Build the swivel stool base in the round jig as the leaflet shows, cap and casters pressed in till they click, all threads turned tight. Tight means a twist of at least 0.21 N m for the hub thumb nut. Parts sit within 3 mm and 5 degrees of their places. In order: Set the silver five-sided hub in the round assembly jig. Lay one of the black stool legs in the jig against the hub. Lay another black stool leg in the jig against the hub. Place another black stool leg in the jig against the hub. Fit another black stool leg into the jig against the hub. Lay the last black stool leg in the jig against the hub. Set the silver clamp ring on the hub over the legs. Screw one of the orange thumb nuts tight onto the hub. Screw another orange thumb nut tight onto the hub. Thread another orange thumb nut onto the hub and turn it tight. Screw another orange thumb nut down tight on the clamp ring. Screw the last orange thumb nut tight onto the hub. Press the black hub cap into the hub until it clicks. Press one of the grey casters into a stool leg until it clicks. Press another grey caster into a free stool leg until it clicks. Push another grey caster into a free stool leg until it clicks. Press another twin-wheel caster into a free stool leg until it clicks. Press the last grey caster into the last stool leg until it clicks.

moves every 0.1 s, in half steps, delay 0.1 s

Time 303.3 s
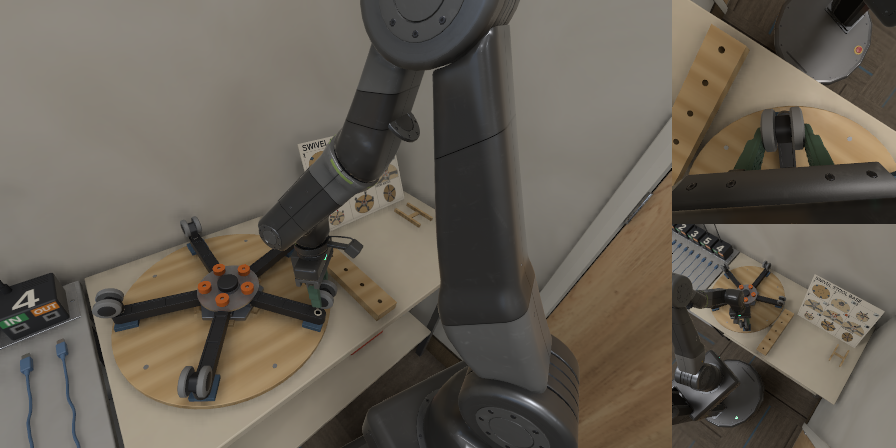C537 R505634361517598495473500404043e522497325

hold
hold
hold
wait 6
R501512502
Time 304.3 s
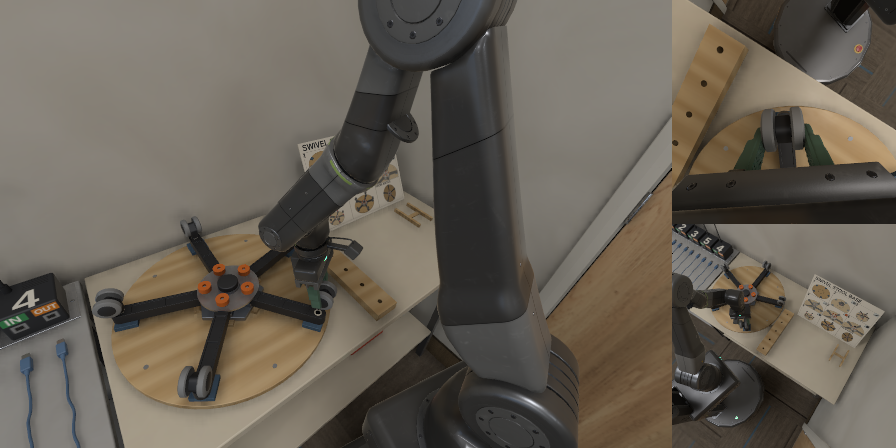C537 R505634361517599496473500404043e522497325

R501526502
R502530499
R502528499
R504530499
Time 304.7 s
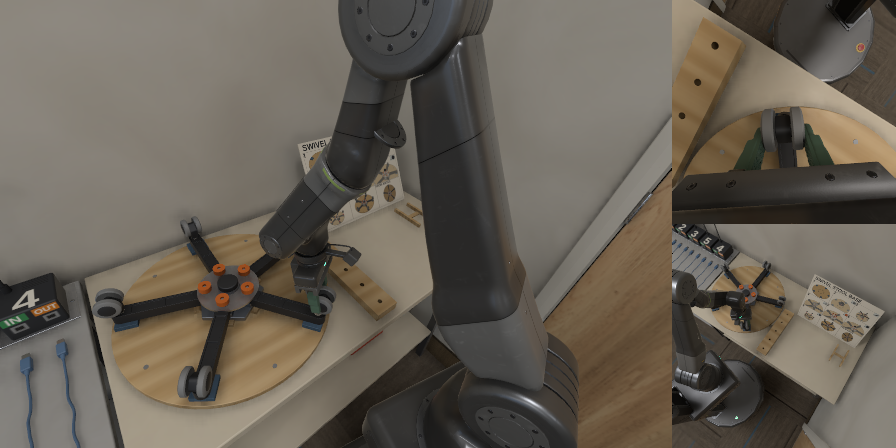C537 R505640361517598496473500404044e518500328

R502530499
R504526499
R504528499
R504530499
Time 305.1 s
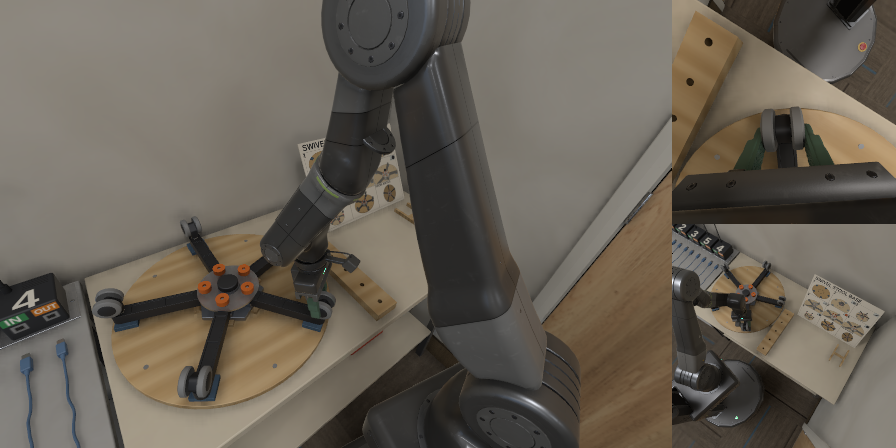C537 R505643361517598496473500404044e515502330

hold
R504522499
R502512499
R502504499
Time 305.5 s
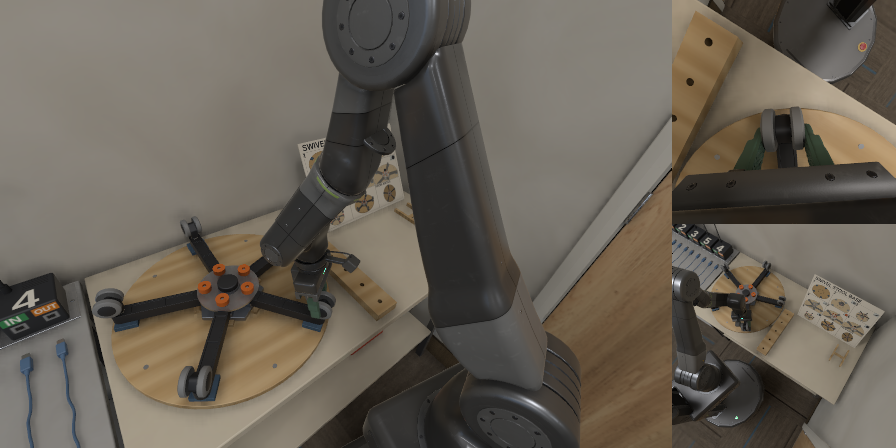C537 R505643361517598495473500404043e516502330

R502496499
R502494499
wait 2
R502498499
hold
